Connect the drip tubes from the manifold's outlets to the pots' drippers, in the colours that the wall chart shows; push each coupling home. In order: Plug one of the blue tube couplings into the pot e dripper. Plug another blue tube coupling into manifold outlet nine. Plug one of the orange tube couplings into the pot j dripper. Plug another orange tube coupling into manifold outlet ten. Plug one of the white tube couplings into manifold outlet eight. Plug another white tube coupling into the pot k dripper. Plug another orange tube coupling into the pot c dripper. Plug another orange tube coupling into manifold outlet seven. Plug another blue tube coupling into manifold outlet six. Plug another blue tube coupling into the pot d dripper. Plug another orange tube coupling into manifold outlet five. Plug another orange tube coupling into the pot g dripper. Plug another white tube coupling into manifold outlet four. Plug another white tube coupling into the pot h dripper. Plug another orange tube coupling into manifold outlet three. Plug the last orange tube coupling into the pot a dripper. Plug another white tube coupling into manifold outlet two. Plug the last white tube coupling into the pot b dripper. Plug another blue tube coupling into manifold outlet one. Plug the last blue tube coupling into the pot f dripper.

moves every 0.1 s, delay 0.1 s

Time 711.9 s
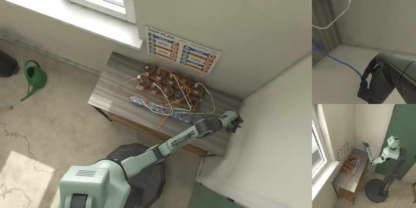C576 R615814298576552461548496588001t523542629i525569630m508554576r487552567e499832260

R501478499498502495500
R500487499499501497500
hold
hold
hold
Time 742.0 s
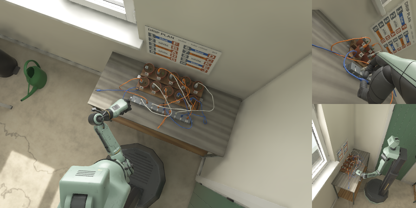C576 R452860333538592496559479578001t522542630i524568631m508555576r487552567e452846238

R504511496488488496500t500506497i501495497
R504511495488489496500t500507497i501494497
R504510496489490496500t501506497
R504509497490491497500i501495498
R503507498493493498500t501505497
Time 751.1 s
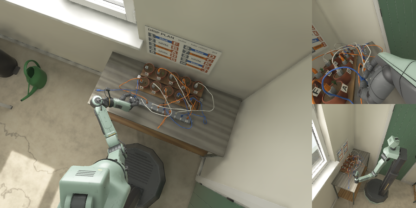C576 R465862355559553561572500430001t524542630i524569631m508555575r487552567e442842262

hold
hold
hold
hold
R501503501
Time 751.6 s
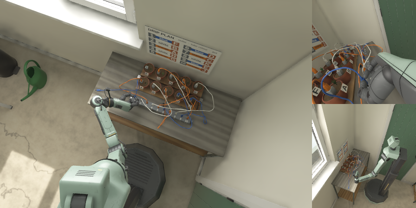C576 R465862355559553561572500431001t523542630i524569631m508555575r487552566e442842262

R502507502
R503509503501500500500
R502509503
R501509501
R500508500
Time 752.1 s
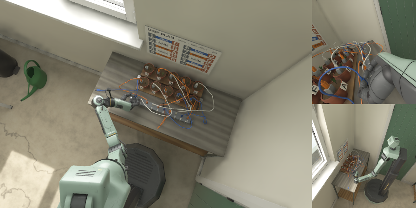C576 R466866356559553561572500430001t523542629i524569631m508555575r487552566e442842262

R500507500
R500505500
R500503500t501509496i502492496r500500501
Rt500511495i502490495
Rt500512494i502489494
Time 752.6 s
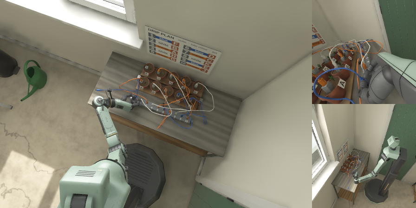C576 R466869356559553561572500431001t524542629i525569631m508555575r487552567e442842262

Rt500514493i502487493
Rt501516492i503486492
Rt501517491i503484491
hold
Ri500486491
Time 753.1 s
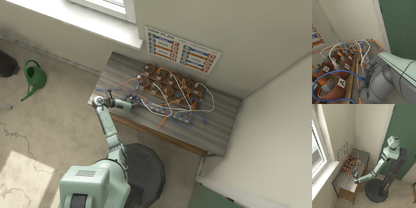C576 R466869356559553561572500431000t524542630i528568631m508555575r487552567e442842262

Rt501512493i498490493
Rt502509495i500493495r500500499
Rt501506498i501496499
R500500500t499496503i499504504m500499503r500499503
Rt499500502i499500503m500498515r500496513
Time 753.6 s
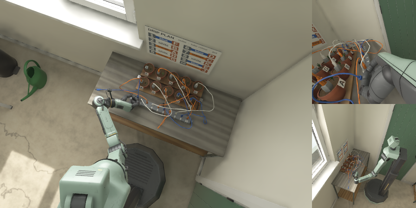C576 R466869356559553561572500431000t523548626i526563627m508554575r487552567e442842262

Ri499502502m500498514
Rt501507497i501495497m500500508r500499507
Rt502512493i502489493m500501497r500501498
Rt502515492i503486492m500500496r500500496
Rt501509495i502491495m500500496r500500496
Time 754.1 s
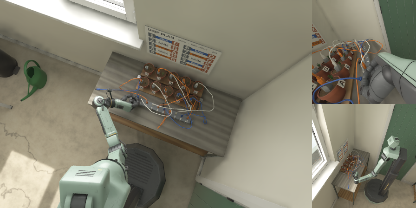C576 R466869356559553561572500431000t523549628i525563629m508553586r487549577e442842262

Rt501504498i501496499m500500496r500500497
Rt500499500i500501501r500500497
Rm500500496r500501497
Ri500501500r500501497
Rm500500499r500501499
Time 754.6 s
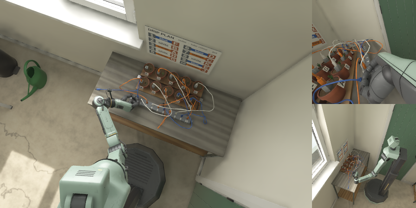C576 R466869356559553561572500431000t522548628i525564630m508553581r487549572e442842262

R500499500m500500501r500500501
R499497499t501504498i501496498m500500502r500500502
R499496499t502510494i502490494r500500501
Rt502512493i502488493m500501498r500501498
Rt501507496i500494496m500500496r500501497
